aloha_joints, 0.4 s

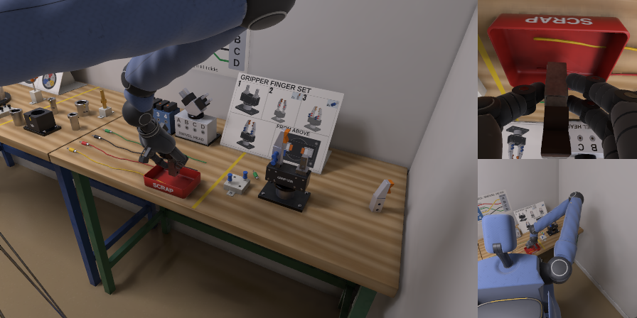R joints 106 22 -127 129 -45 -34 67, 644 12 86, 43 25 -87, -48 88 2, 21, tips 0 -24 176, 15 19 178, -15 19 178. Torso joints 792. Base. Camera 280 -813 673, 51 67 -54, 81 -58 5
[1.856, 0.391, -2.214, 2.248, -0.786, -0.585, 1.172, 0.14, 0.000, -0.024, 0.176, 0.015, 0.019, 0.178, -0.015, 0.019, 0.178, 0.792, 0.000, 0.000, 0.000]

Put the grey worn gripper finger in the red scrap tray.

[1.768, 0.420, -2.183, 2.222, -0.790, -0.632, 1.112, 0.04, 0.000, -0.005, 0.169, 0.015, 0.003, 0.172, -0.015, 0.004, 0.172, 0.792, 0.000, 0.000, 0.000]
